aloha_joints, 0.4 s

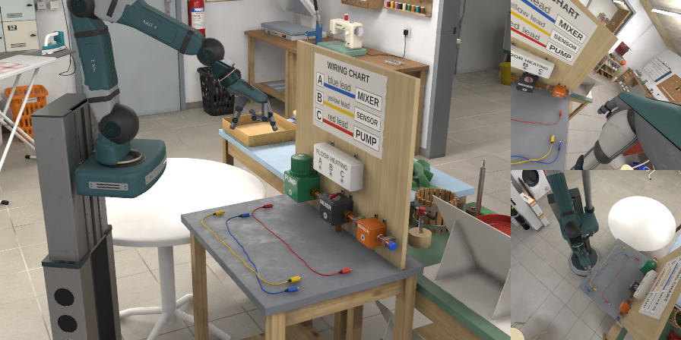R joints -1 -17 134 27 1, 444 22 1302, 0 1 -100, 100 1 0, 72, tips 15 -12 123, 16 105 124, 6 44 75. Torso joints 816. Base. Camera 737 -1739 1857, -15 92 -36, 99 16 -1
[-0.016, -0.298, 2.330, 0.463, 0.013, 0.75, 0.015, -0.012, 0.123, 0.016, 0.105, 0.124, 0.006, 0.044, 0.075, 0.816, 0.000, 0.000, 0.000]

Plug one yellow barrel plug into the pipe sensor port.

[-0.017, -0.301, 2.322, 0.476, 0.014, 0.75, 0.015, -0.012, 0.123, 0.016, 0.106, 0.124, 0.006, 0.043, 0.075, 0.773, 0.000, 0.000, 0.000]
